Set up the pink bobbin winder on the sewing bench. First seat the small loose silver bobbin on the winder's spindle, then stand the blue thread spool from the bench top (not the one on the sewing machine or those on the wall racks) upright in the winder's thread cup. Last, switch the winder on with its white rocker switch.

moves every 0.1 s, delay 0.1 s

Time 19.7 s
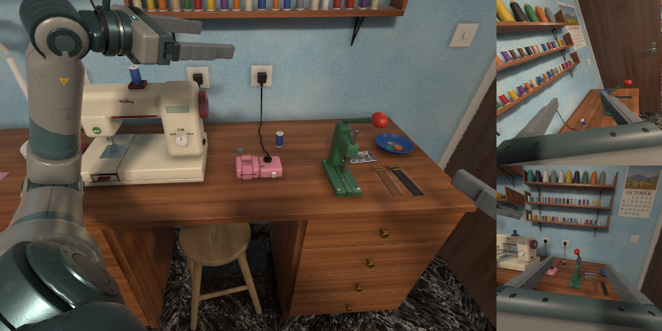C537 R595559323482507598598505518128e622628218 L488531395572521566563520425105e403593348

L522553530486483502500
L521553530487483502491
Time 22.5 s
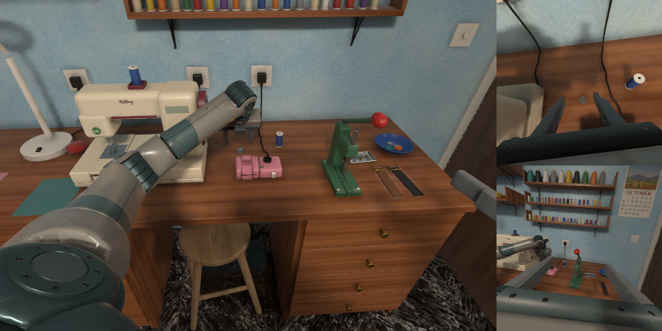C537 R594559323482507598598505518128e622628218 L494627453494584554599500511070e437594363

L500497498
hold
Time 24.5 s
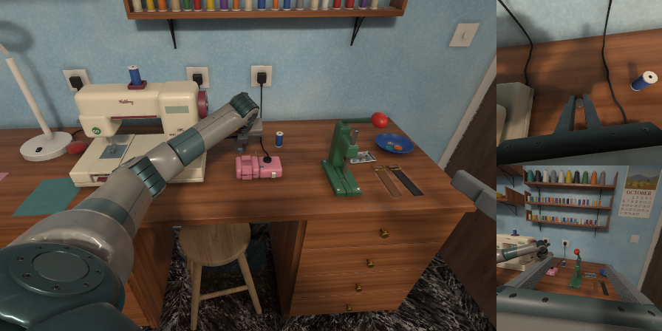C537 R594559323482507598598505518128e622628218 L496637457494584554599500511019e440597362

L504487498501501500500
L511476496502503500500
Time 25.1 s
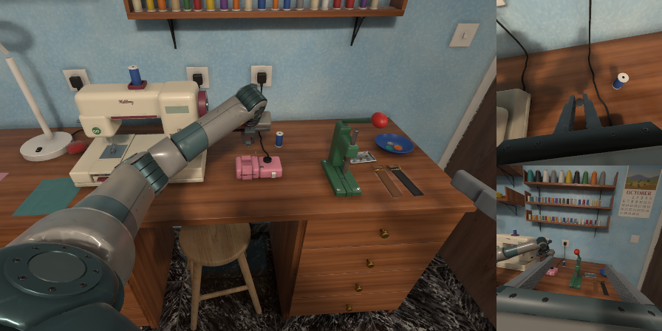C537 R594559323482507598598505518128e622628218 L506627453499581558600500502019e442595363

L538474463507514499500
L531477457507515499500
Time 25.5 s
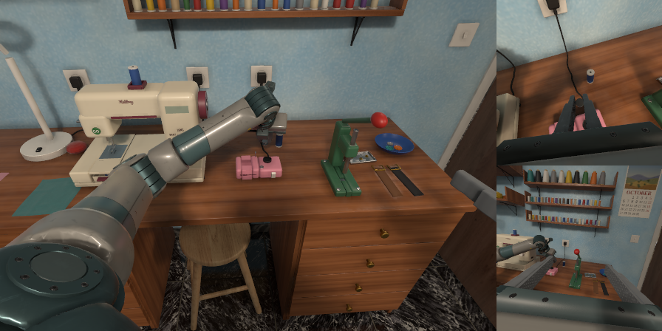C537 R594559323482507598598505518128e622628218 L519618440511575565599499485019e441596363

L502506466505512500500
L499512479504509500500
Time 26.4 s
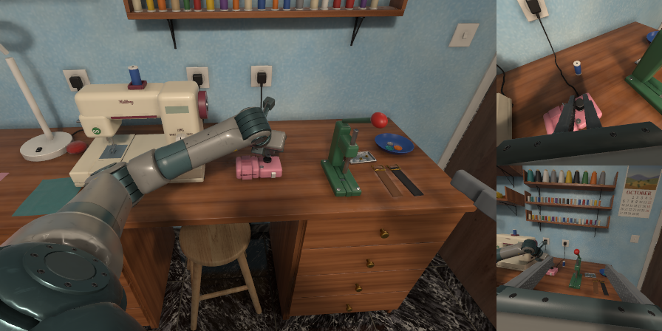C537 R594559323482507598598505518128e622628218 L520621429521571568595500470019e429599358

L499504501
L499509501
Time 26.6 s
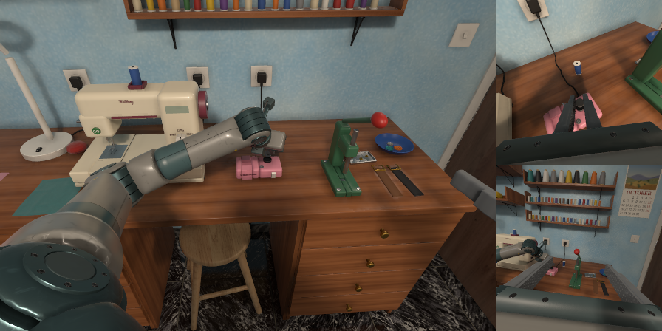C537 R594559323482507598598505518128e622628218 L520621429521571567595500470019e429599358

L499512500
L499509498499500500500
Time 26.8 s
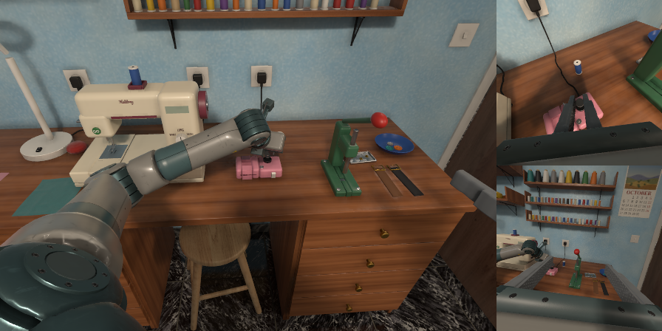C537 R594559323482507598598505518128e622628218 L520623430521571567595501470019e429599358

L500505497496500500500
L500502498492500502500
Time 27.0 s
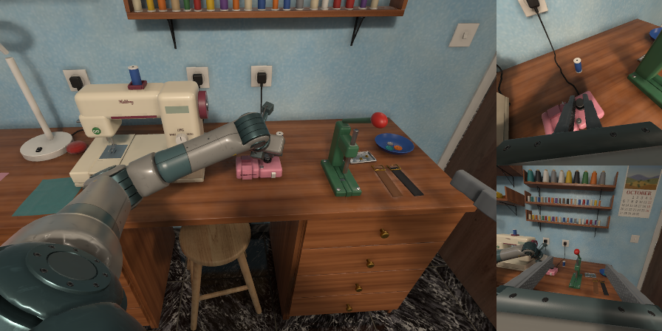C537 R594559323482507598598505518128e622628218 L520625430521571567595500470019e428600358

L500502499489500504500
L500501500487500504500
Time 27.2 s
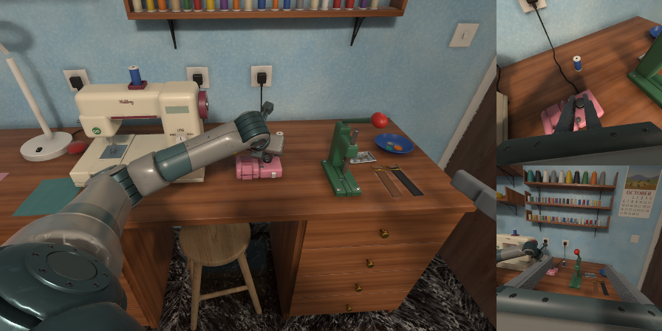C537 R594559323482507598598505518128e622628218 L520626430521574564595500470019e429599358

L501501500488500504500
L500501500492500503500
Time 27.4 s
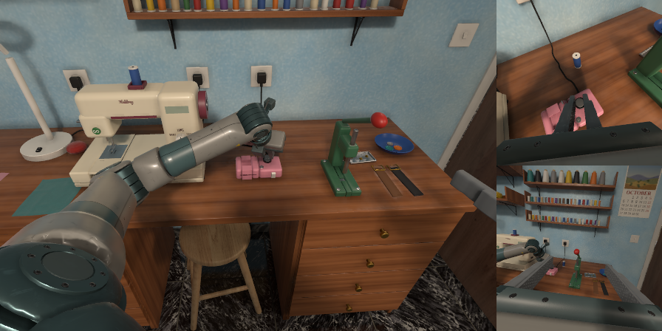C537 R594559323482507598598505518128e622628218 L520626430518579558595500470019e432598360

L500500499
hold
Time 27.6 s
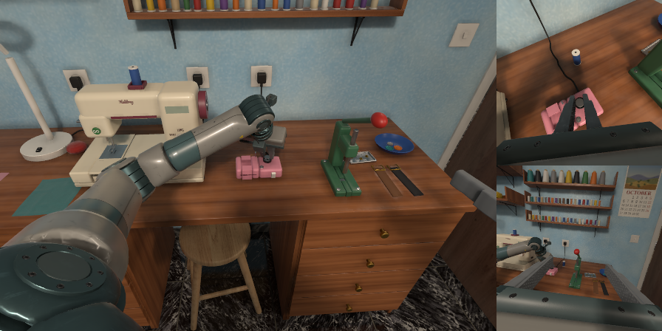C537 R594559323482507598598505518128e622628218 L520626430517583553595500470019e435597361

hold
L500499499500500500517
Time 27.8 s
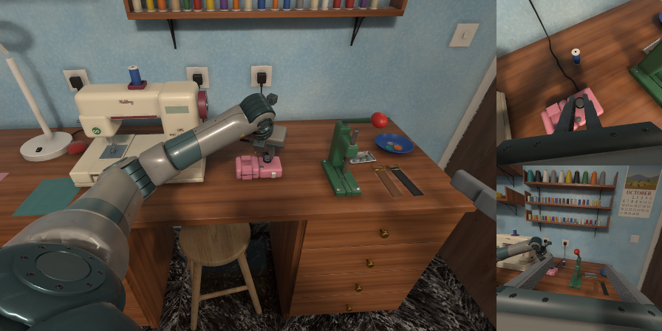C537 R594559323482507598598505518128e622628218 L520626430516584552595500470019e435597361

hold
hold
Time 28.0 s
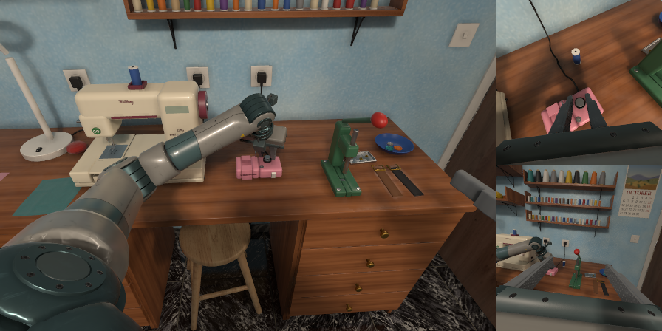C537 R594559323482507598598505518128e622628218 L520627430516584552595500470036e435597361

hold
L500496499
L501488502
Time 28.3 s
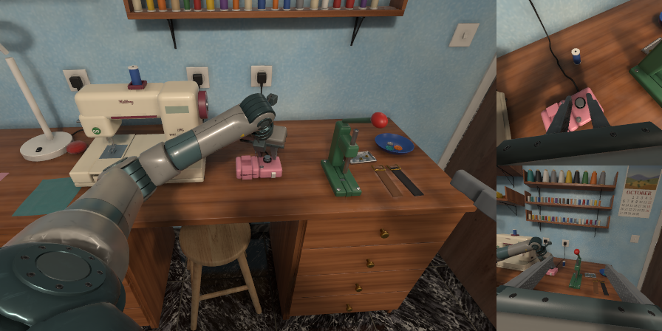C537 R594559323482507598598505518128e622628218 L520627430516584552595500470036e435597361

L503480508501500499500
L509481524502501499500
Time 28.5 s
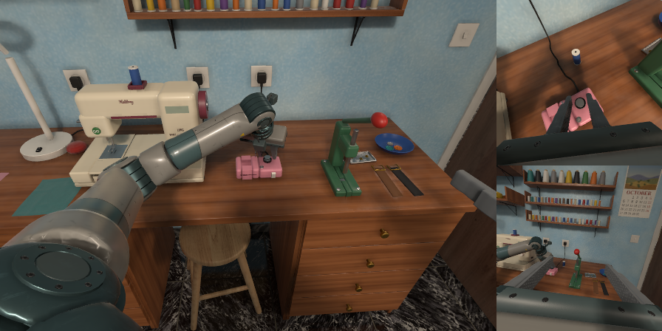C537 R594559323482507598598505518128e622628218 L520626430516584552595500470036e436596362

L515487539503501499505
L519493550504501499500
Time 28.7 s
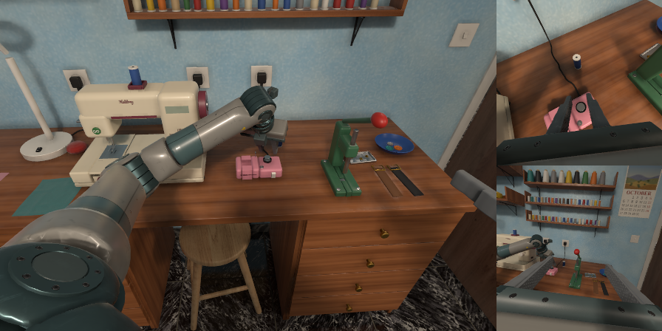C537 R594559323482507598598505518128e622628218 L521622434517583553595500469036e438595363

L520495553504502499517
L519495550505502499500
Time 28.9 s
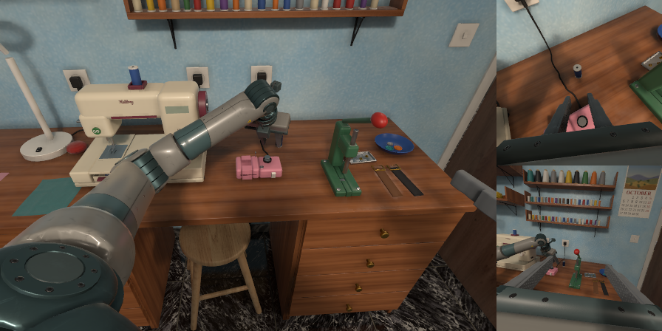C537 R594559323482507598598505518128e622628218 L525621443518582554595500469041e444594365

L517495545505502499513
L513498535
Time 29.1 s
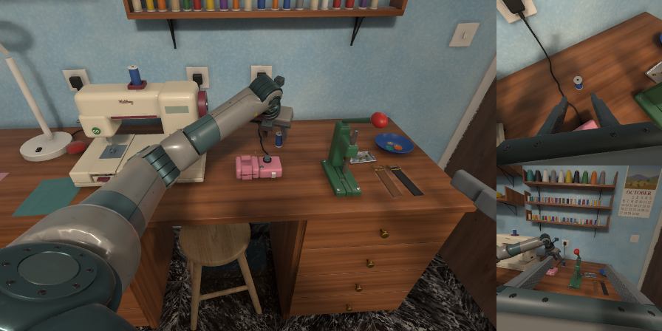C537 R594559323482507598598505518128e622628218 L528620452519581555595500467057e450592366

L509501525503501499500
L505502514
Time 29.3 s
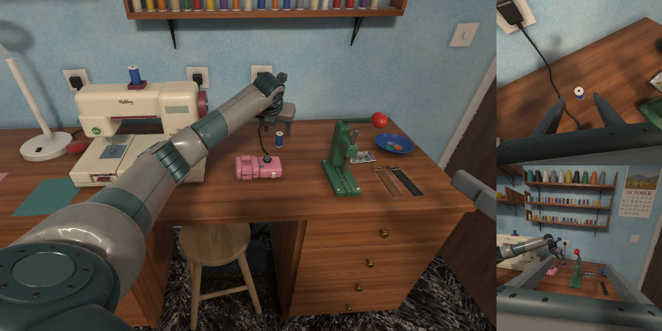C537 R594559323482507598598505518128e622628218 L531620459520580557594500467070e456590367

hold
hold
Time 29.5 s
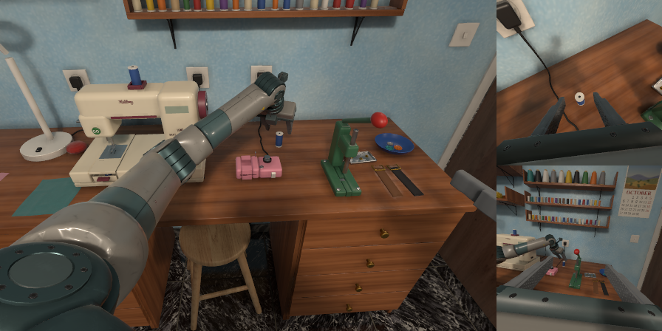C537 R594559323482507598598505518128e622628218 L532621463521579557594500466070e458589368

hold
L502506504501500500493
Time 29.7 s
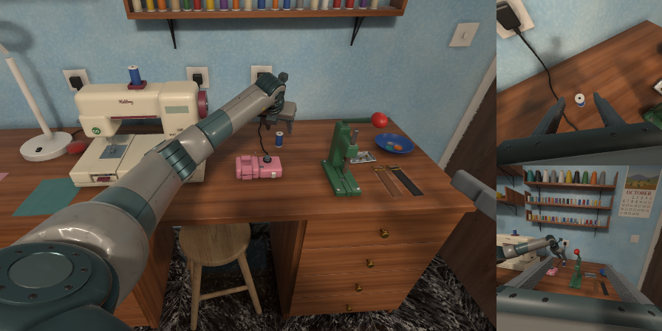C537 R594559323482507598598505518128e622628218 L532621463521579558594500466070e458590368

L503514508501500500482
L504522510
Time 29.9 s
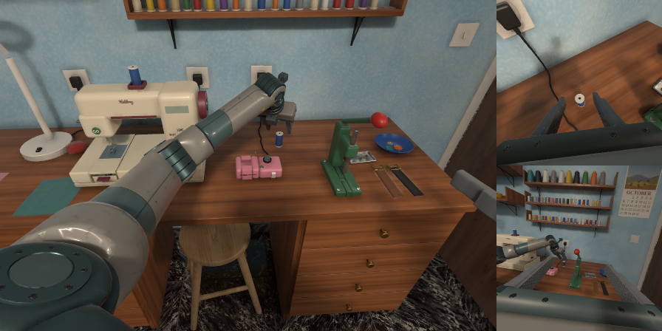C537 R594559323482507598598505518128e622628218 L532622464521579558594500466063e458590368

L503523508
L503520505
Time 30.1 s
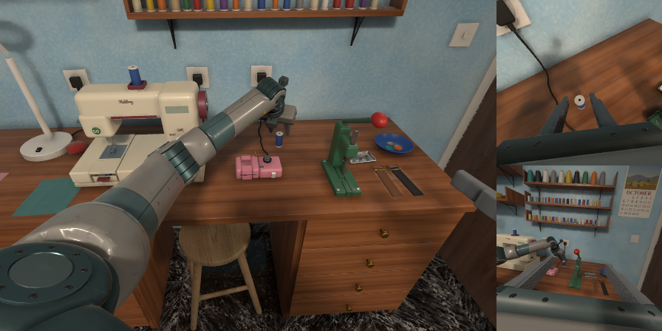C537 R594559323482507598598505518128e622628218 L533626466521579558594500466052e460591367

L501514502
L500508500
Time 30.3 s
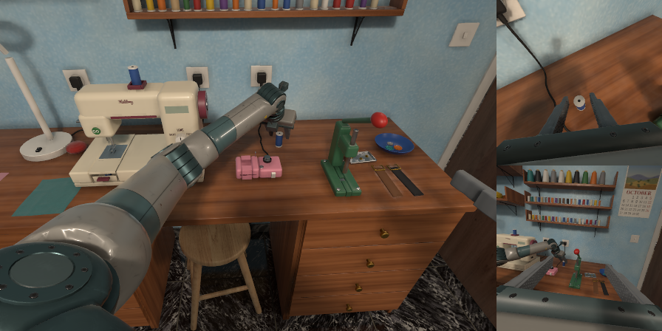C537 R594559323482507598598505518128e622628218 L534630467521579558594500466052e462592367

L500504499
hold
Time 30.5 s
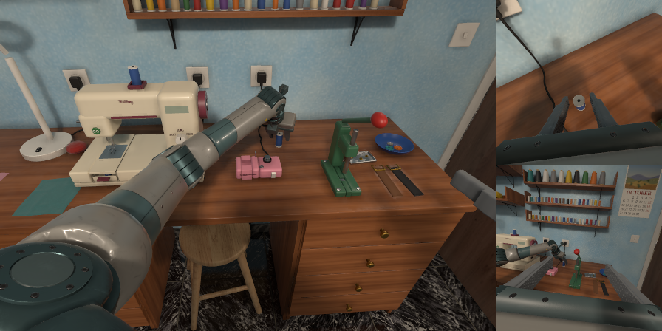C537 R594559323482507598598505518128e622628218 L534632468521579558594500466052e462592367

hold
hold
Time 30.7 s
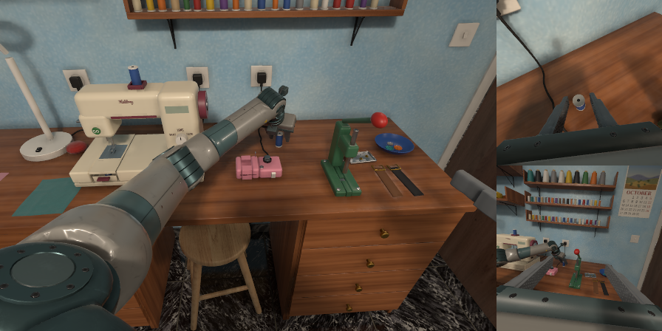C537 R594559323482507598598505518128e622628218 L534633468521579558594500466052e462593366

L499498499500500500460
L499498499500500500460
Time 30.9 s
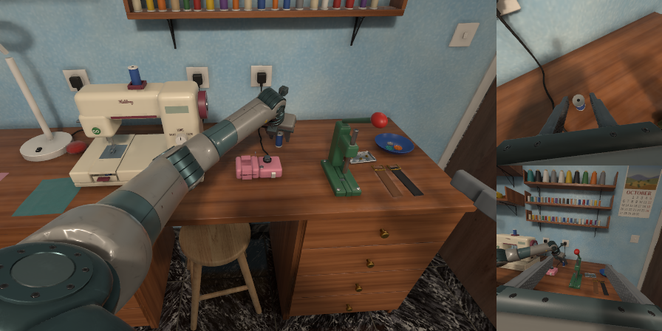C537 R594559323482507598598505518128e622628218 L534633468521579558594500466051e462593366

L499498499501500500463
hold
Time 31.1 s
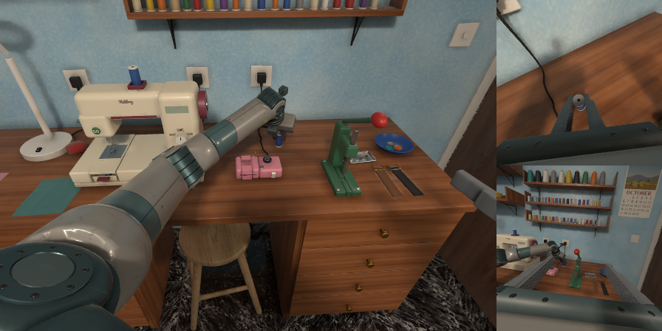C537 R594559323482507598598505518128e622628218 L534633468521579558594500466025e462593366

hold
hold
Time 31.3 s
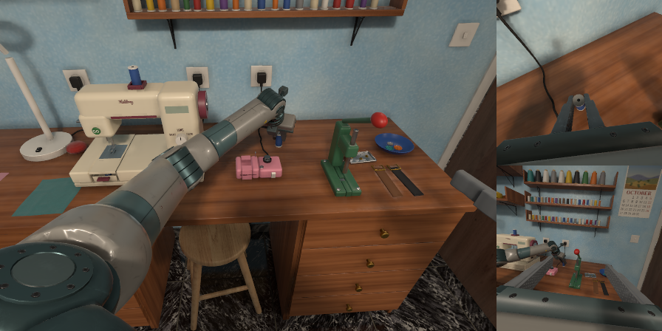C537 R594559323482507598598505518128e622628218 L534633468521578559594501466025e462593366

L498486496500499500500
L493473492500498500500
L483463483500497500500e482495502
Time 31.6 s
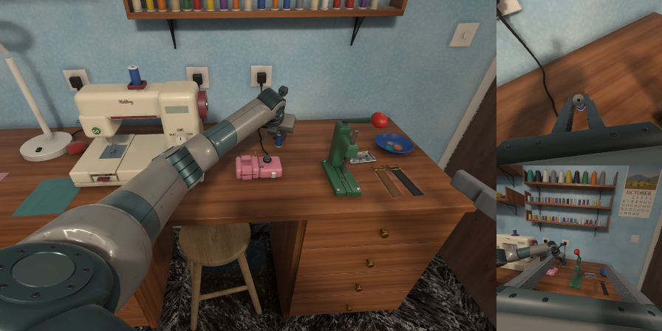C537 R594559323482507598598505518128e622628218 L533632467521578559594501466025e461593366

L473462473499496500500e470498499
L466466465499496500500
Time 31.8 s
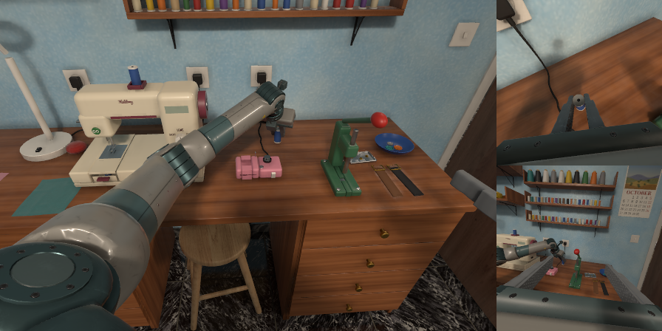C537 R594559323482507598598505518128e622628218 L531626465520578559595501468025e458591367

L463470460499496500500
L463476456499496500500
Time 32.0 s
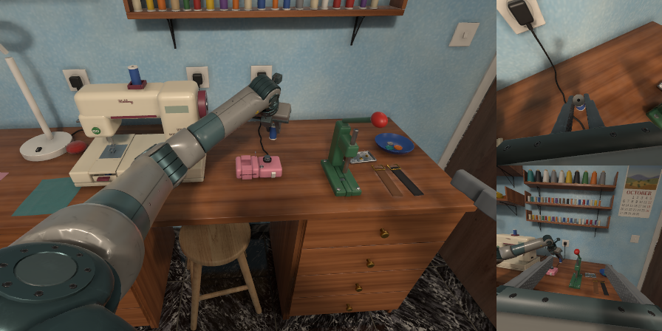C537 R594559323482507598598505518128e622628218 L525619460518578560596500470025e451591366

L463481453499496500500
L465487451498496500500
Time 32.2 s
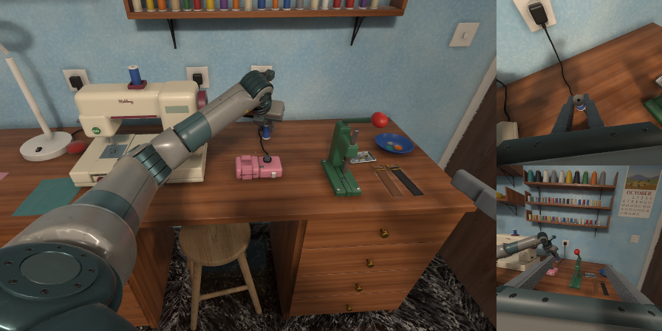C537 R594559323482507598598505518128e622628218 L518614452517578561596500473025e442591365

L467494449498496500500
L472506452498496500500
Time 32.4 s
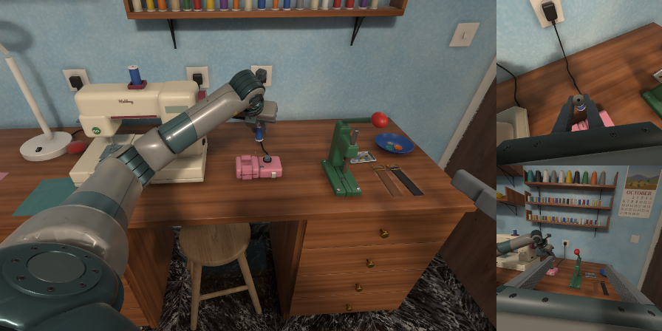C537 R594559323482507598598505518128e622628218 L512612444516578561597500475025e433591363

L478516457499496501500
L486523470499497501500
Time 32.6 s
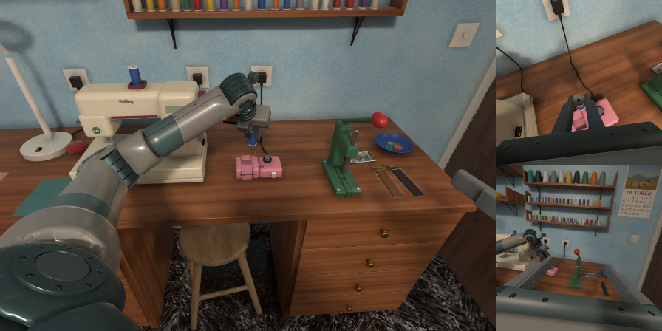C537 R594559323482507598598505518128e622628218 L507612435514578561598500478025e425590361

L493523482
L497516492499499500500
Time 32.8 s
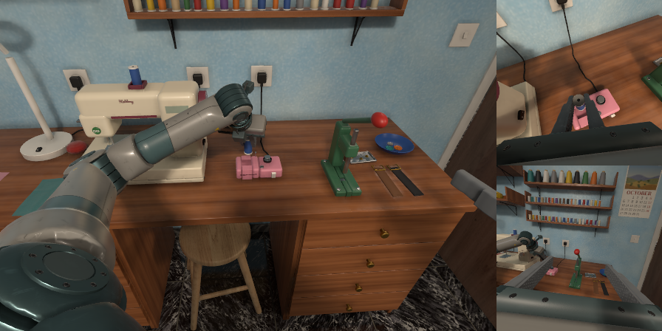C537 R594559323482507598598505518128e622628218 L504616429513578561598500480025e421591359

hold
hold
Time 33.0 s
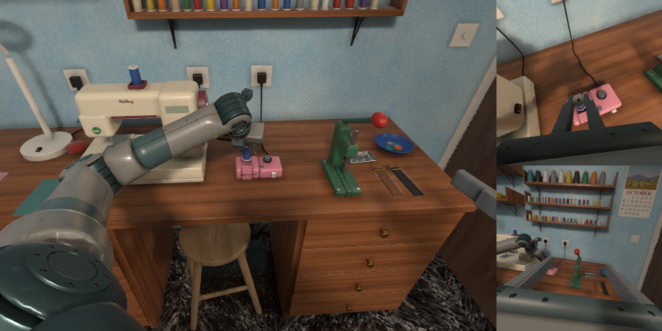C537 R594559323482507598598505518128e622628218 L503620427512579561598500481025e419592357

hold
L500501499
L500505500
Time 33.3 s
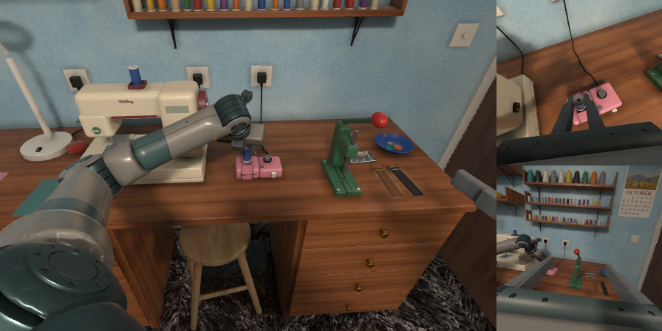C537 R594559323482507598598505518128e622628218 L503620427512579560598500481025e419592357

L500510500
L500512499
